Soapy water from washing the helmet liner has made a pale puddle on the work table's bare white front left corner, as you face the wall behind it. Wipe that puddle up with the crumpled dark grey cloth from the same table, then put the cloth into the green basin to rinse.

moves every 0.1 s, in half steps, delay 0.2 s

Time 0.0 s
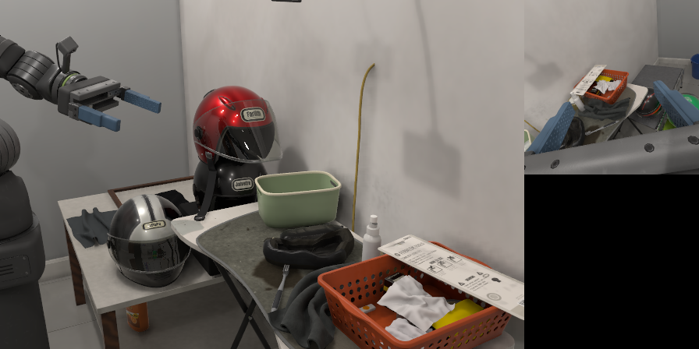C520 R446554474589525462460504408110

hold
R507506501501500502500
R520516502502500504495
R541534504502500505500
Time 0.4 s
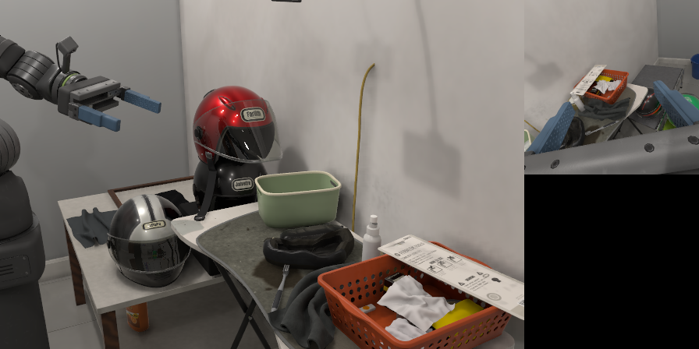C520 R447555474589525462460504408110

R553544505501500508500
R539532505503500507500
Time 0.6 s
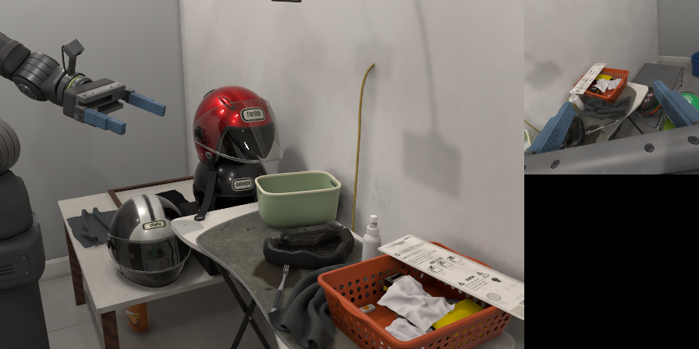C520 R451558474588527462460504408105

R514512503
R500502500500498500500
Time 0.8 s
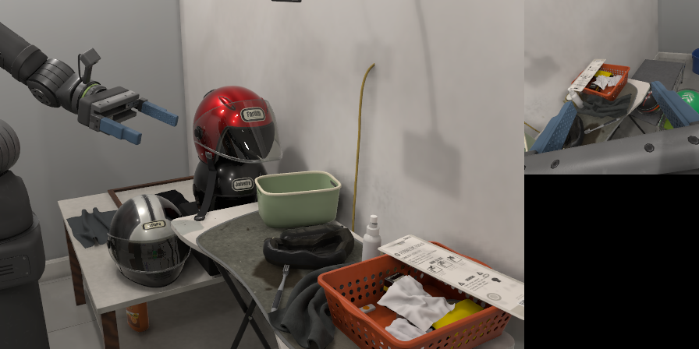C520 R456562475588531463460503409105

hold
hold
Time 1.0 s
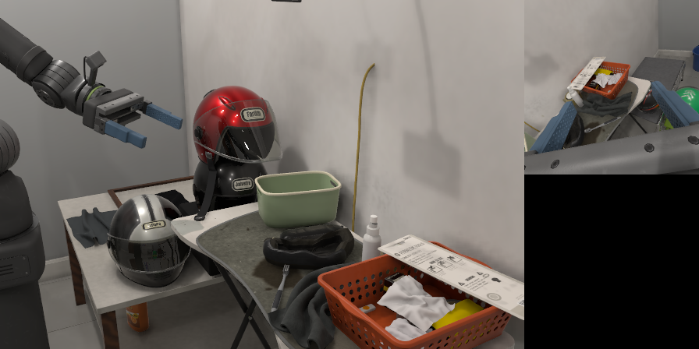C520 R456562475588531463460504408105

R499498498500502500465
R493496484500506500500
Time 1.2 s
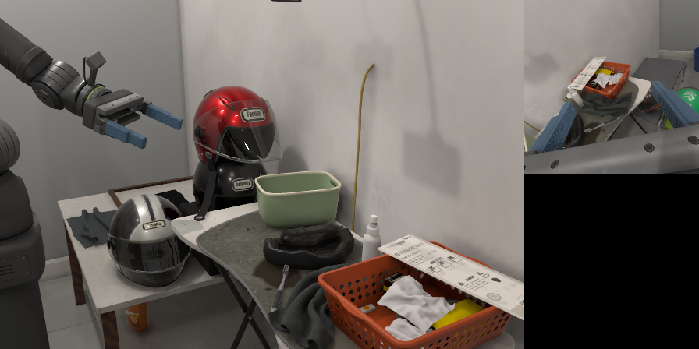C520 R456562475588531463461503408105

R487494464499510498500
R477492438498520496500
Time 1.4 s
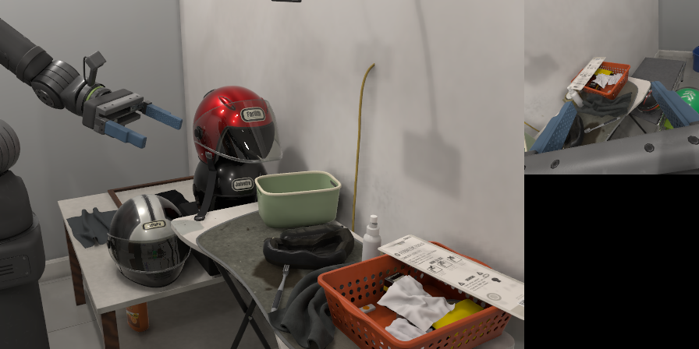C520 R455562473587531462459503409105

R468490416498526496500
R456486399498532496500
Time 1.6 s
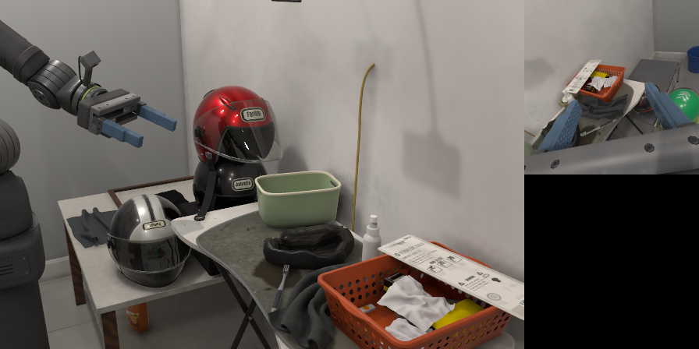C520 R453561467585529456453504412069

R449488398499534498500
R446492406499532498500
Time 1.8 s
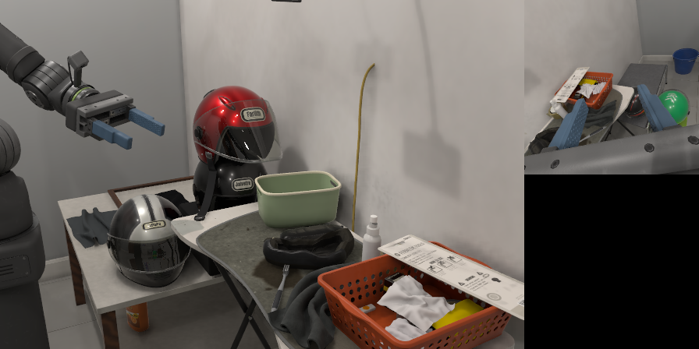C520 R448560457580528447444504417070

R445498415499530498500
R446506427501528502500
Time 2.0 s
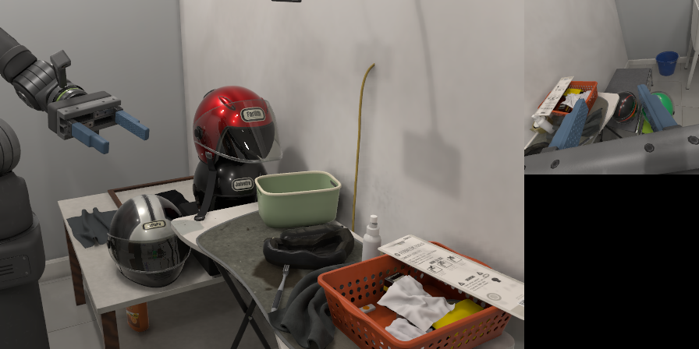C520 R443559447573527438435504424070

R451512438502524504500
R458518444502522504500
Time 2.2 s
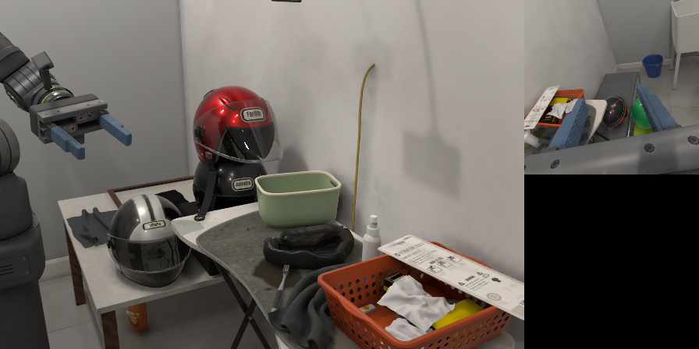C520 R437559439567528431427504431070

R467526445504520505500
R493532453505514507500
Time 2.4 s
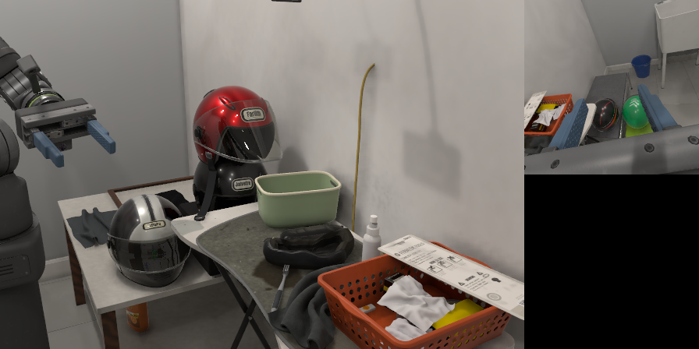C520 R432561433561529426422504437070

R521538467505506507500
R548538490507498506500
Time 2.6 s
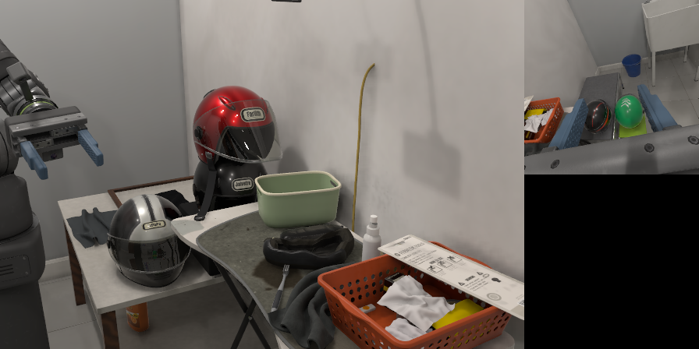C520 R431564427556532424419503442070

R568538512507490506500
R586540528507484506500
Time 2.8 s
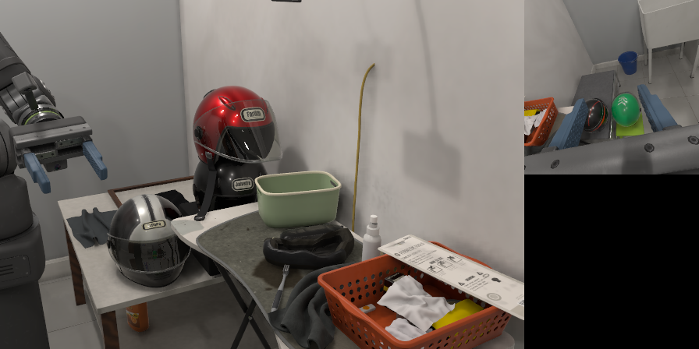C520 R435568426556535425419503442070

R593544538507480506500
R595544543508480508500
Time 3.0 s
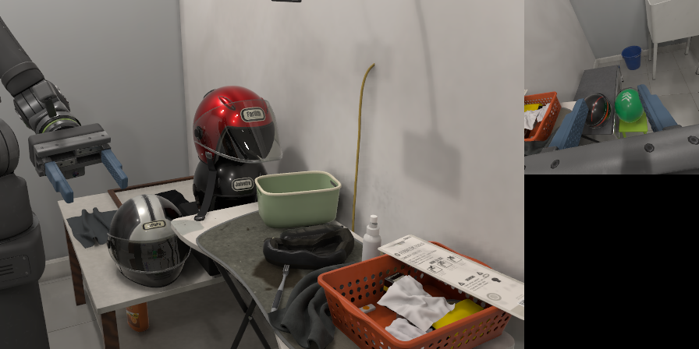C520 R444573428559538429422503437070

R593544547508482508500
R594546551508482508500
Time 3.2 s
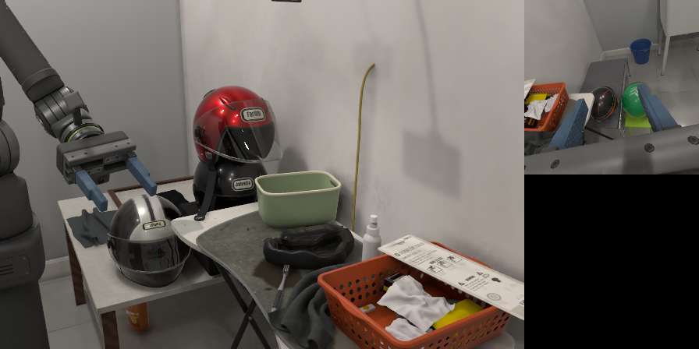C520 R455577433563542434427502432070

R593546553506480508500
R588544556506480508500
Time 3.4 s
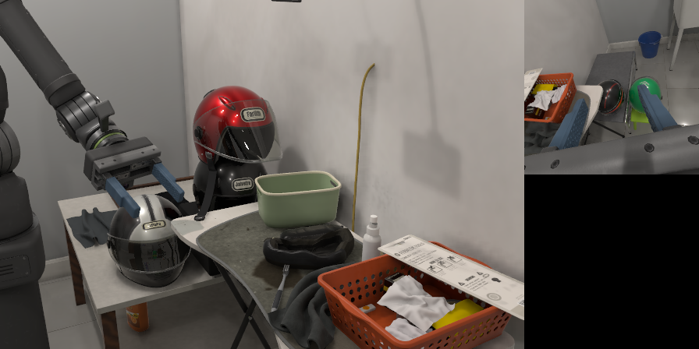C520 R465583438565545439431502428070

R586546556506482508500
R585548559506484508500
